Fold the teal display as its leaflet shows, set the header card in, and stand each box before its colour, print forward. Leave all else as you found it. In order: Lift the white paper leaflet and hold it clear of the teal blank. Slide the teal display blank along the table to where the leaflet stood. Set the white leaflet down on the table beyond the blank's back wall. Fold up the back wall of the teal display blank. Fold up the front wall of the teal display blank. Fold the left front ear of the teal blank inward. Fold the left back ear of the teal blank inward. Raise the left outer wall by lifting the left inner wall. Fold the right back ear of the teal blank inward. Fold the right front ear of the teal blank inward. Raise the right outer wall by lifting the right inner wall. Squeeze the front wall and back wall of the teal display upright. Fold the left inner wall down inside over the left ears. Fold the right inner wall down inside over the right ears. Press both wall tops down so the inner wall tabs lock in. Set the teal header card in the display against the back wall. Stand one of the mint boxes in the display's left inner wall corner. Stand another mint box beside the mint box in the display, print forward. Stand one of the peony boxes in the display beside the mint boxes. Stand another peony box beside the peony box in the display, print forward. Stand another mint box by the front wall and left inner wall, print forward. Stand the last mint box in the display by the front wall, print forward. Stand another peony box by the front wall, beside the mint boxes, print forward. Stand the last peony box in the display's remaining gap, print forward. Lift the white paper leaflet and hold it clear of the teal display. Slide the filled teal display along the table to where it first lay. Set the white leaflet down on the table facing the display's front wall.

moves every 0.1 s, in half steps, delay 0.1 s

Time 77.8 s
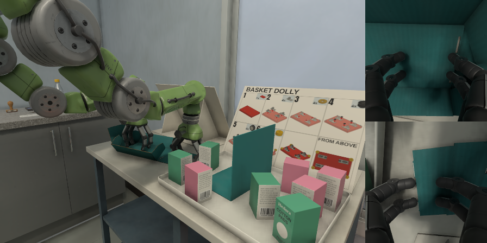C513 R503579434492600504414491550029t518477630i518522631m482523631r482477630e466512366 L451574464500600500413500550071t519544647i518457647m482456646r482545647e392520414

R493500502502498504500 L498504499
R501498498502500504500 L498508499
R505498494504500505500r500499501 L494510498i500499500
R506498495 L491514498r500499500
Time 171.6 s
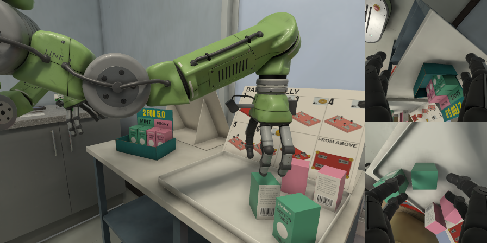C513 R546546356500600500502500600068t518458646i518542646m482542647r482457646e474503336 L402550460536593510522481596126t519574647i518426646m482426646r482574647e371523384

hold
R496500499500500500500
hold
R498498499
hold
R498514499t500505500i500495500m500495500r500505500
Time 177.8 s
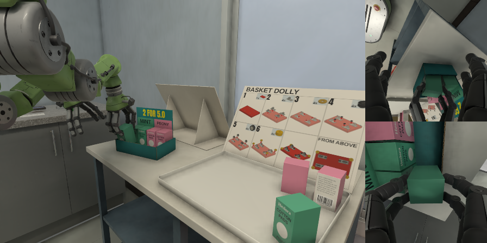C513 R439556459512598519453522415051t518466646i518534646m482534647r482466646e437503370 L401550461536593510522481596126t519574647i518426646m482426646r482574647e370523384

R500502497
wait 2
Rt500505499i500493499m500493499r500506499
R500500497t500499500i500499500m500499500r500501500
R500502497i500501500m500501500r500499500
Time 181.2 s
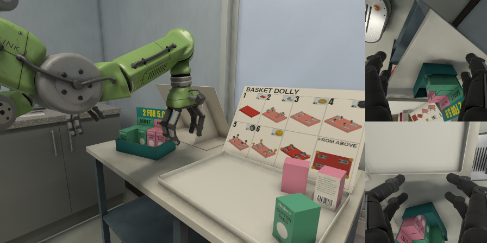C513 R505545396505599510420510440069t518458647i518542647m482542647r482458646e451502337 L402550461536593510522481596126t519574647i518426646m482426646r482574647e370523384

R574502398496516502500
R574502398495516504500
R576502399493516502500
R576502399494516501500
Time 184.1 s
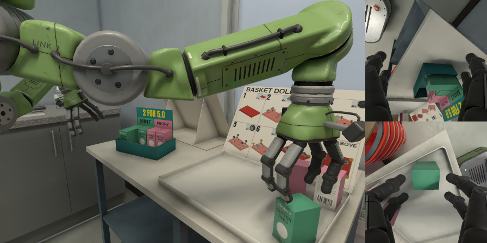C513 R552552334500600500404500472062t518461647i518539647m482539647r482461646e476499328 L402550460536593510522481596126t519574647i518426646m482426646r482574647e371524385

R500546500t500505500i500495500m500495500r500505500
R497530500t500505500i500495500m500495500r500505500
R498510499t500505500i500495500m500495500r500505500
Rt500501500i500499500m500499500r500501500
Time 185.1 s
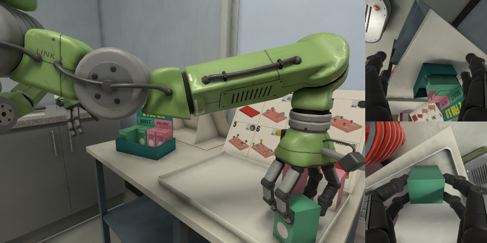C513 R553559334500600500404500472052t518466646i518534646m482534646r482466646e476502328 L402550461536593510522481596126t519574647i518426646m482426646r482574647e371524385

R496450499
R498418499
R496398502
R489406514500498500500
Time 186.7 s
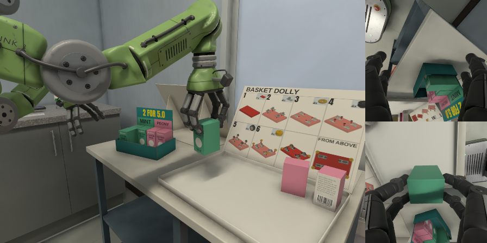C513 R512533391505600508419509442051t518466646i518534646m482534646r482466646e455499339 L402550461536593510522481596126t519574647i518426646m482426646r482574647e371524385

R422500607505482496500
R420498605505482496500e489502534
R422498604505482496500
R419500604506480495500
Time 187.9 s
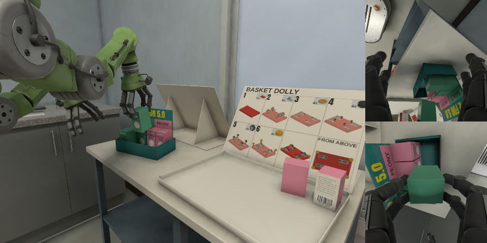C513 R454535449511598518450522416051t518466646i518534646m482534646r482466646e442501365 L401550461536593510522481596126t519574647i518426646m482426646r482574647e371524385

R468500516503494500500
R488498506
hold
hold
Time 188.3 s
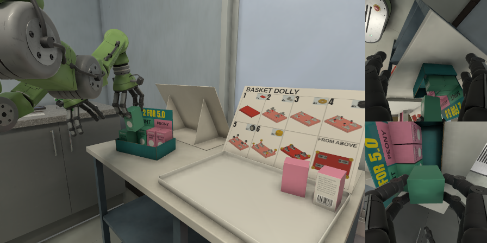C513 R450535451511597520452523415051t518466646i518534646m482534646r482466646e441500367 L401550461536593510522481596126t519574647i518426646m482426646r482574647e371524385

hold
hold
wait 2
R501500496
hold
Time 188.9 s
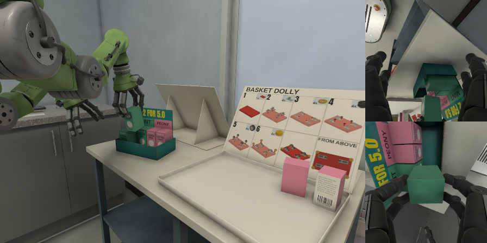C513 R450535451511597520452523415051t518466646i518534646m482534646r482466646e441501367 L401550461536593510522481596126t519574647i518426646m482426646r482574647e371524385

R501498496
hold
hold
R500522497
R500546497501498498500
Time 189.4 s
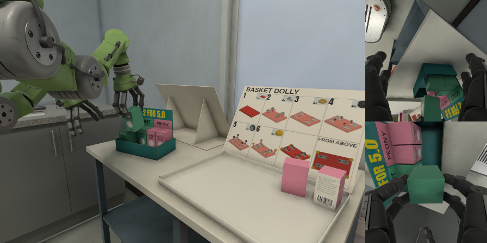C513 R450535451511597520452523415051t518466646i518534646m482534646r482466646e441502366 L401550461536593510522481596126t519574647i518426646m482426646r482574647e371524385

R501558498
R500560500503500500500
R498558503
R495554504
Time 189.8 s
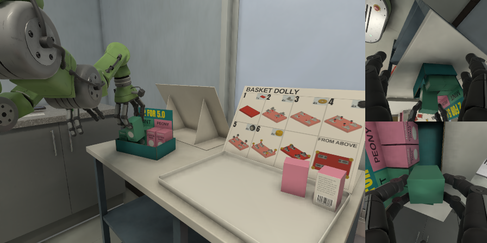C513 R450549452512597520453523415051t518466646i518534646m482534646r482466646e440507364 L401550461536593510522481596126t519574647i518426646m482426646r482574647e371524385

R497540500
R498526499
R500512497
hold
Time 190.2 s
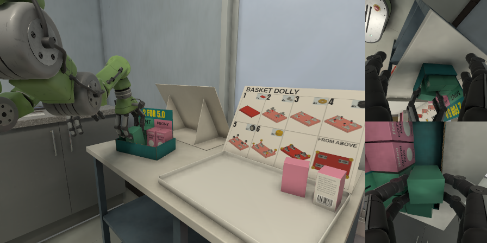C513 R449557452512597521453524415051t518466646i518534646m482534646r482466646e440510363 L401550461536593510522481596126t519574647i518426646m482426646r482574647e371524385

hold
hold
R501500498t500507499i500490499m500490499r500510499
R501502498t500502500i500497500m500497500r500503500
R500502497t500499500i500501500m500501500r500499500
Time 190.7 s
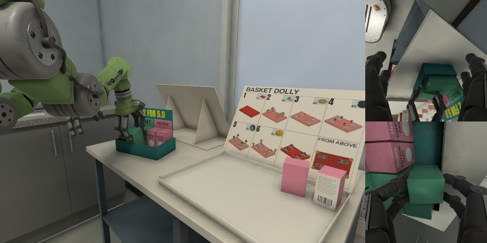C513 R449557452512597521453524415052t518466646i518534646m482534647r482466646e440510363 L401550461536593510522481596126t519574647i518426646m482426646r482574647e371524385

Rt500499500i500501500m500501500r500499500
R500500497t500498500i500501500m500501500r500498500
R500500497t500498500i500502500m500502500r500498500
R498498496t500494500i500505500m500505500r500495500
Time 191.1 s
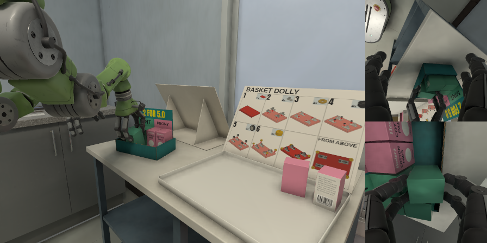C513 R449558452512597521453524415057t518463647i518536647m482536647r482463646e440510363 L401550461536593510522481596126t519574647i518426646m482426646r482574647e371524385

R498494493t500494500i500506500m500506500r500494500
R498484493m500505500
R496476492
R496468492
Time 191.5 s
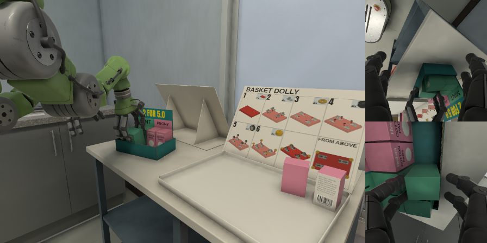C513 R449555451512597521453524415068t518458647i518542647m482542647r482458646e440509363 L401550461536593510522481596126t519574647i518426646m482426646r482574647e371524385

R496460492
R496456489
R496458485500502500500
R510474483499510502500
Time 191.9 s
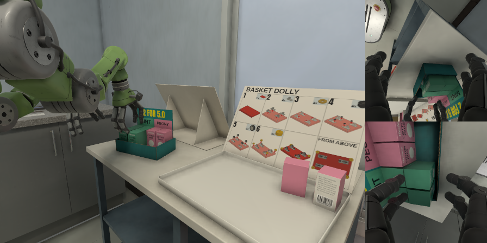C513 R448546449512597521452524415068t518458647i518542647m482542647r482458646e440507362 L401550461536593510522481596126t519574647i518426646m482426646r482574647e371524385

R528490479501520506500
R554496468503536510500
R579498455503552512500
R598496443502564514500
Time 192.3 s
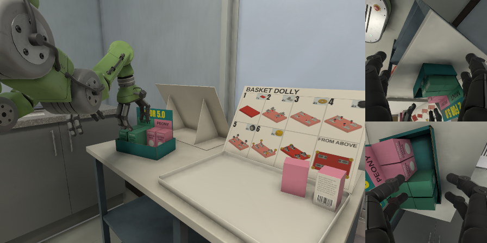C513 R459545443511597520430521432068t518458647i518542647m482542647r482458646e444508358 L401550461536593510522481596126t519574647i518426646m482426646r482574647e371524385

R605496437501572516500
R608498436501576516500
R609498435502576514500
R609498432502576514500
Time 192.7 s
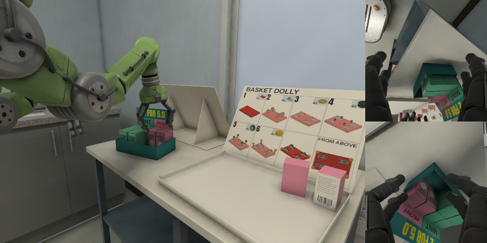C513 R483544429508598516403511480068t518458647i518542647m482542647r482458646e451510353 L402550461536593510522481596126t519574647i518426646m482426646r482574647e371524385

R606500432500576513500
R606502432499576512500e534494488
R606502432500576510500
R609500432500576510500
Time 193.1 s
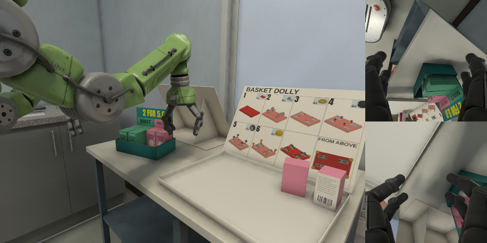C513 R507545415506599513407501537068t518458647i518542647m482542647r482458646e458510350 L402550461536593510522481596126t519574647i518426646m482426646r482574647e371524385

R607502431500576510500
R606502432498574509500
R605500434497574508500
R606498432497576508500
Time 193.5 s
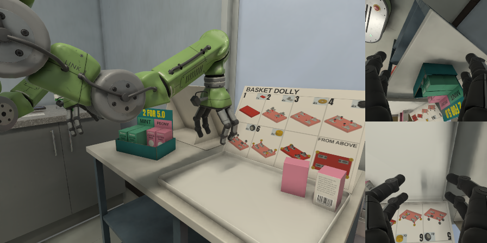C513 R531545400504600509443495582068t518458647i518542647m482542647r482458646e470508350 L402550461536593510522481596126t519574647i518426646m482426646r482574647e371524385

R606500432498576506500
R606500432498576506500
R603500433498576506500
R605500434498576503500
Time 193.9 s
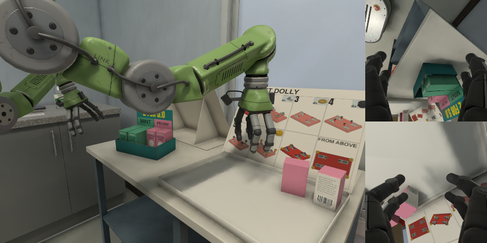C513 R554546385502600505498495600068t518458647i518542647m482542647r482458646e486503349 L402550461536593510522481596126t519574647i518426646m482426646r482574647e371524385

R605500434496574502500
R601498436496572502500
R595498441497568500500
R570498457498552499500
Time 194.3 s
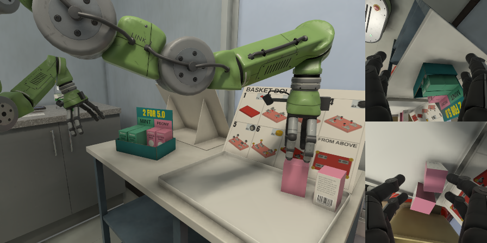C513 R577546370500600502552499586068t518458647i518542647m482542647r482458646e504493346 L402550460536593510522481596126t519574647i518426646m482426646r482574647e371524385

R544498471498534499500
R525498484498520499500
R517496490498514499500
R513498492500512497500
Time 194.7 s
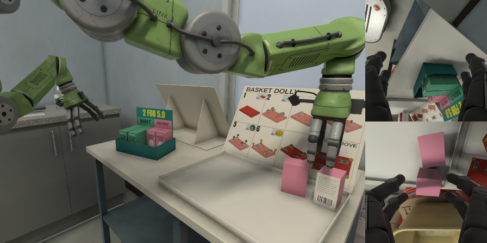C513 R585546365500600500568500574068t518458647i518542647m482542647r482458646e510486345 L402550460536593510522481596126t519574647i518426646m482426646r482574647e371524385

R513498490501510498500
R513498490500510500500
R514498491498510499500
R506498495498506499500
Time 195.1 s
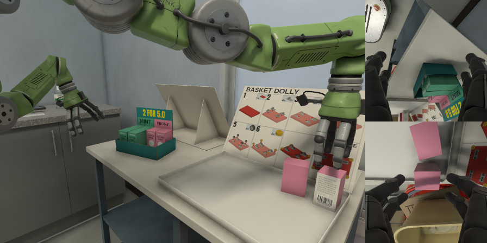C513 R588546363500600500573500568068t518458647i518542647m482542647r482458646e513482344 L402550460536593510522481596126t519574647i518426646m482426646r482574647e371524385

R500496497500502500500
hold
hold
R496498502
hold
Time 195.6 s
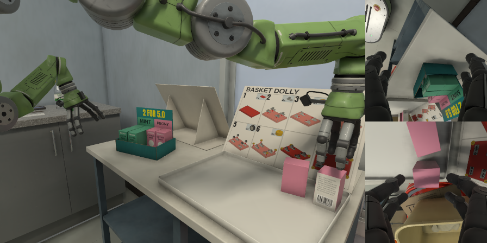C513 R589546363500600500574500567068t518458647i518542647m482542647r482458646e514481344 L402550460536593510522481596126t519574647i518426646m482426646r482574647e371524385

R497512500t500505500i500495500m500495500r500505500
R496538502
R496552502t500505500i500495500m500495500r500505500
R497552500t500505500i500495500m500495500r500505500
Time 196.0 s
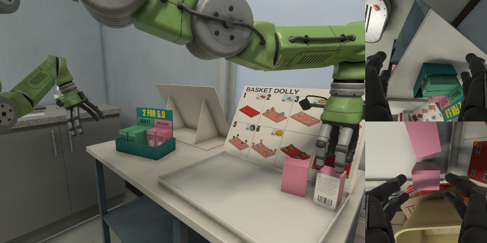C513 R588552363500600500574500567060t518462647i518538647m482538647r482461646e515480345 L402550460536593510522481596126t519574647i518426646m482426646r482574647e371524385

R497538500t500505500i500495500m500495500r500505500
R497516500t500505500i500495500m500495500r500505500
R497502500t500501500i500498500m500498500r500501500
R496500499t500505499i500493499m500494499r500507499
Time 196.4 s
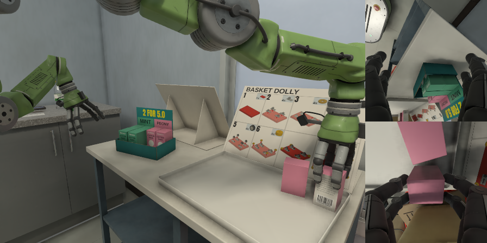C513 R589559364500600500574500567054t518465647i518535647m482535647r482465647e517475345 L402550460536593510522481596126t519574647i518426646m482426646r482574647e371524385

Rt500509498i500488498m500488498r500512498
Rt500510498i500486497m500486497r500514497
Ri500486497m500486497
hold
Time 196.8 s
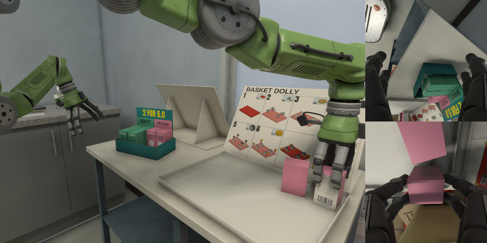C513 R589559364500600500574500567051t518466646i518534646m482534646r482466646e516476345 L402550460536593510522481596126t519574647i518426646m482426646r482574647e371524385

Rr500513498
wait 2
R496478499
R496452499
R497420500
R494398501
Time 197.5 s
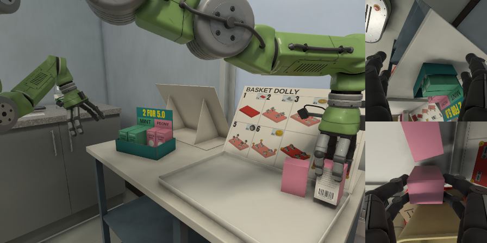C513 R589550364500600500574500567052t518466646i518534646m482534646r482466646e514481345 L402550460536593510522481596126t519574647i518426646m482426646r482574647e371524385

R482404507500490500500
R468426519500478500500
R449452531501464498500
R430474543503448500500
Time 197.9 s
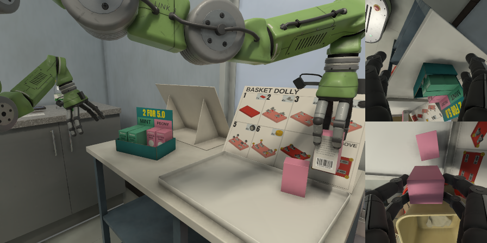C513 R583534367502600501563498578052t518466646i518534646m482534646r482466646e509485346 L402550460536593510522481596126t519574647i518426646m482426646r482574647e371524385

R411490555503432500500
R398496566502422497500e427536517 Le499502502
R391498568502418494500e421530515 Le500504503
R390498570502416494500
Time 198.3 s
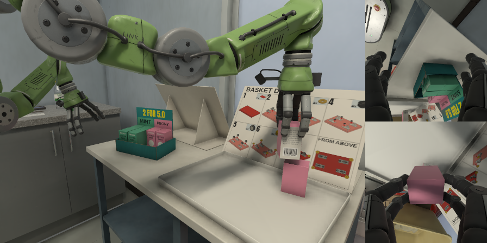C513 R562533381504600504512495599051t518466646i518534646m482534646r482466646e492494349 L402550460536593510522481596126t519574647i518426646m482426646r482574647e371524385

R390500570501414496500
R393500569501416496500
R393500569502416494500
R391500568502414491500
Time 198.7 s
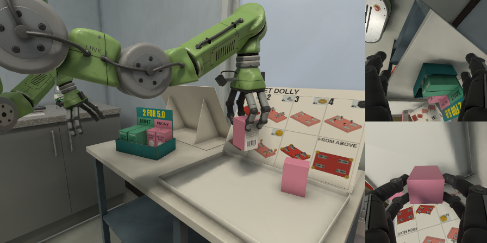C513 R539533396505600508450496587051t518466646i518534646m482534646r482466646e476499351 L402550461536593510522481596126t519574647i518426646m482426646r482574647e371524385

R391500568500416490500
R393498569500416490500
R391498571500416490500
R394500568498418489500
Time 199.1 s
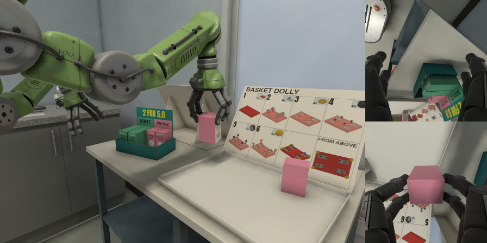C513 R515533412508599512408502540051t518466646i518534646m482534646r482466646e463501352 L402550461536593510522481596126t519574647i518426646m482426646r482574647e371524385

R392500566498418489500
R392500566498418489500
R393500565500418487500e463492509 Le500502500
R393502565498418486500
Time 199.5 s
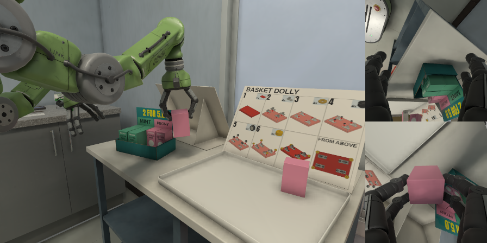C513 R491533427509598515403512478051t518466646i518534646m482534646r482466646e454501354 L402550461536593510522481596126t519574647i518426646m482426646r482574647e371524385

R392502564499420484500
R391504561499422484500
R403504552498428486500
R419504544497440488500
